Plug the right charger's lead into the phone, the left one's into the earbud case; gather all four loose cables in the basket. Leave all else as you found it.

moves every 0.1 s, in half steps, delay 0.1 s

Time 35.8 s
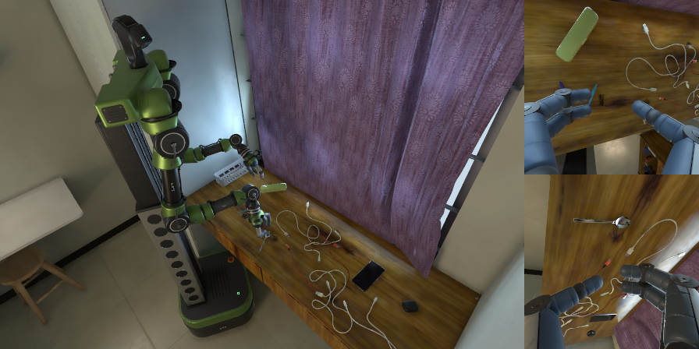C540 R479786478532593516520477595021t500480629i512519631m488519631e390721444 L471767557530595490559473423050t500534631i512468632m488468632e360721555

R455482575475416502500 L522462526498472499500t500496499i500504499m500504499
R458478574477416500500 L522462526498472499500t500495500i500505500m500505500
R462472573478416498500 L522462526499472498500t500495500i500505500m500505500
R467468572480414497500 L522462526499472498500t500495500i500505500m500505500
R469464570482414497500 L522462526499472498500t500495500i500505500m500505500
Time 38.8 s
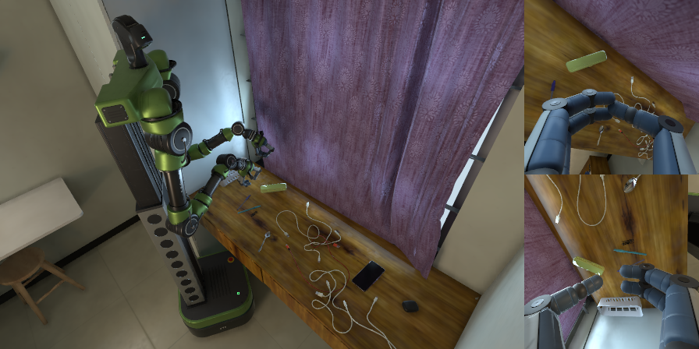C540 R463752529515597520415523453021t500480629i512519631m488519631e399721436 L485745573535593504589467468000t500504627i512496630m488496630e369722557

hold
B502497498
B507491496
L501498496 B512485493
B517479490
B522473486
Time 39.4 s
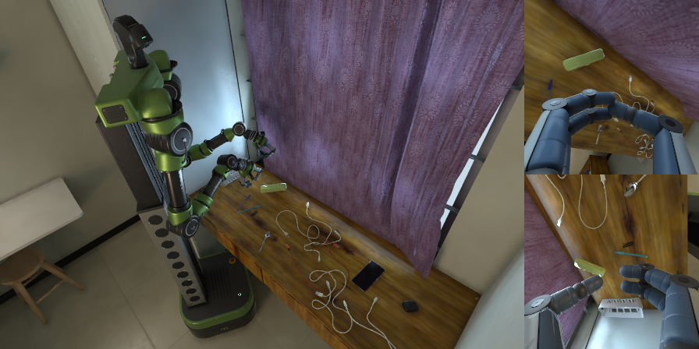C540 R466752526515597520414523454021t500480629i512519631m488519631e402721433 L488745570536593503589467468000t500504627i512495630m488495630e373722555

B526467483
Lt500500501i500501500m500501500 B529462481
B533458479
R499500498 B536454477
B538450475
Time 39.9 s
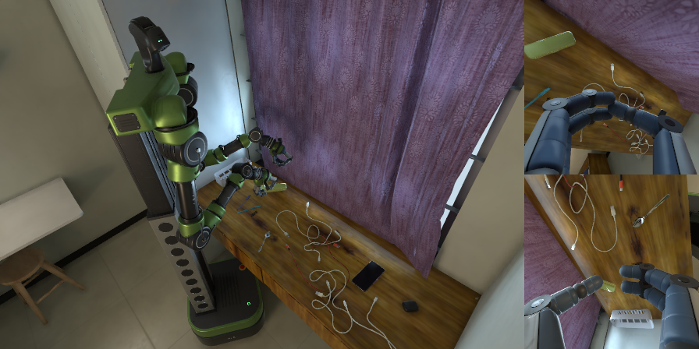C540 R487752506516597519412523459021t500480629i512519631m488519631e416721418 L512745548536593501586467462000t500504628i512496630m488496630e395722541

B541447474
B543445473
B543444472
B544443471
B544443471
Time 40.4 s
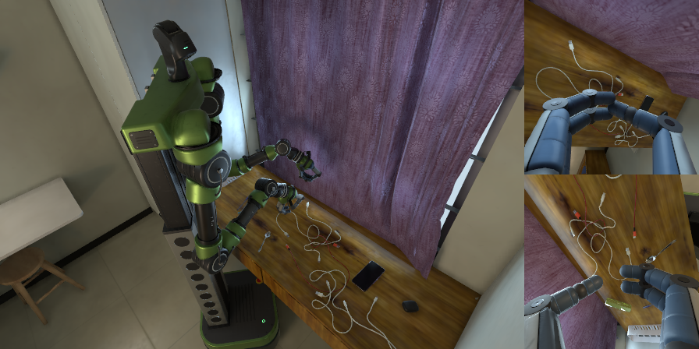C540 R516752473518597517408523468021t500480629i512519631m488519631e436721392 L545745512535593498582468453000t500504628i512496630m488496630e427722517

B544443472
B542445473
B541447474
B539450475
B536453476
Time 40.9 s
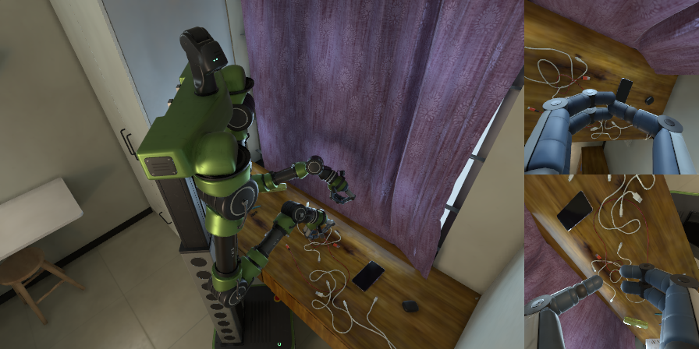C540 R542752435519597515405523478021t500480629i512519631m488519631e454721363 L575745471535593494577468445000t500504628i512496630m488496630e459722488

B533457478
B530462481
B526467484
B522472486
B517478489
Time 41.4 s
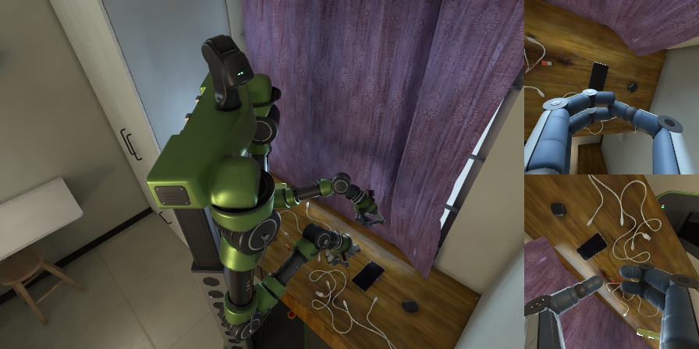C540 R559752405521597514404523485021t500480629i512519631m488519631e466721340 L594745438534593492573468439000t500504628i512496630m488496630e480722465

B513484492
B508491495
hold
hold
hold
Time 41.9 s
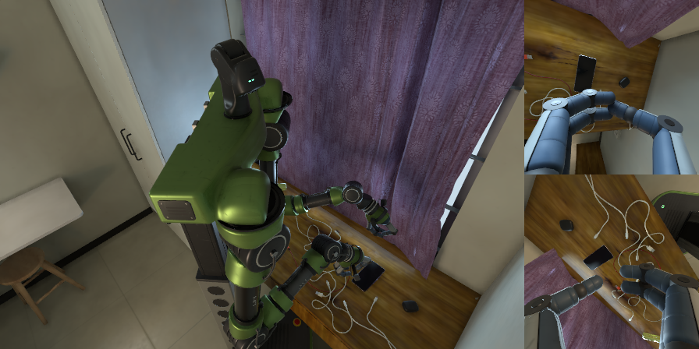C540 R564752394521597514403523488021t500480629i512519631m488519631e469721332 L601745427534593491571468437000t500504628i512496630m488496630e486722456

hold
hold
hold
hold
hold
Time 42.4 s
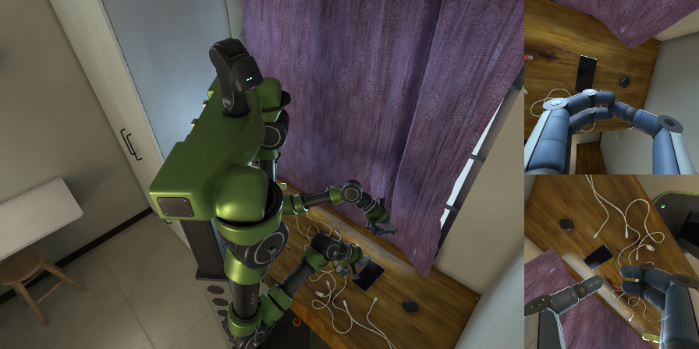C540 R564752395521597513403523488021t500480629i512519631m488519631e469721333 L600745428534593490571467437000t500504628i512496630m488496630e487722457

hold
hold
hold
R498504499 L498504499
R498512499e500514500 L498512499e500514500
